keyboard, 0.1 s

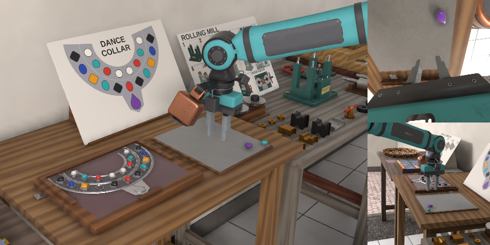R 93 560 1120, -1 100 0, 80 1 -60, 34. Camera 1450, 0 43 90, 100 -1 0

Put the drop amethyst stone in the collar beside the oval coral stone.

> d20 f5 w8 q6
